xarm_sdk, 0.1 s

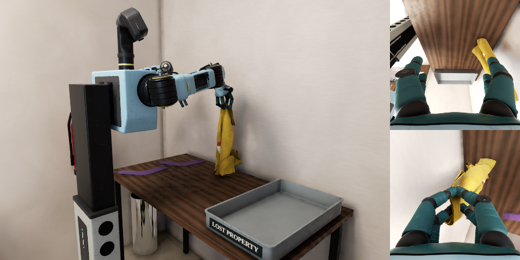R 662 16 416, 46 0 -89, -88 10 -46, 0, tips 19 -2 131, 19 7 133, -19 15 131, -19 -3 131. L 453 230 422, 0 -34 -94, 100 0 0, 112, tips 19 66 131, 19 -66 131, -19 -66 131, -19 66 131. Base. Camera -434 -1013 562, 63 75 -18, 77 -64 0
right.set_servo_cartesian([661.8, 15.8, 415.5, -152.5, 2.5, -95.3])
right.set_gripper_position(0)
right.move_thumb(18.6, -2.2, 131.1)
right.move_index(18.6, 6.6, 132.5)
right.move_middle(-18.6, 14.7, 130.9)
right.move_ring(-18.6, -2.7, 130.9)
left.set_servo_cartesian([453.3, 229.6, 421.8, -179.8, 20.0, 90.2])
left.set_gripper_position(850)
left.move_thumb(18.5, 66.1, 131.0)
left.move_index(18.6, -66.1, 131.0)
left.move_middle(-18.6, -66.1, 131.0)
left.move_ring(-18.6, 66.1, 131.0)
base.move(0.0, 0.0, 0.0)

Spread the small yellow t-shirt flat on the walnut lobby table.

right.set_servo_cartesian([665.4, 16.4, 413.6, -151.7, 2.1, -94.1])
right.move_thumb(18.6, 27.5, 109.0)
right.move_index(18.6, -37.3, 94.6)
right.move_middle(-18.6, -27.8, 99.3)
right.move_ring(-18.6, 36.9, 95.2)
left.set_servo_cartesian([453.0, 229.4, 421.9, -179.8, 20.0, 90.2])
base.move(0.0, -0.1, 0.0)
